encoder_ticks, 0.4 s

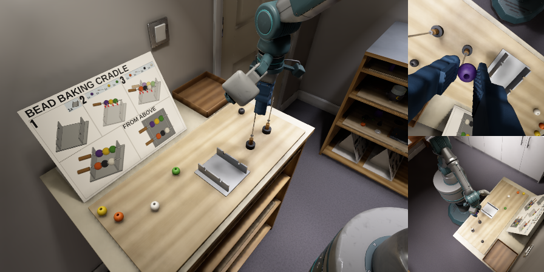R joints 32 19 112 0 49 -34, 440 -254 201, 1 0 -100, -4 100 0, 25. Torso joints 227. Camera 306 313 661, 35 -61 -71, -88 -48 -2
2411,2262,3320,2051,2603,1656,25,227

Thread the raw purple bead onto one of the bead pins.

2403,2291,3271,2051,2624,1690,23,227
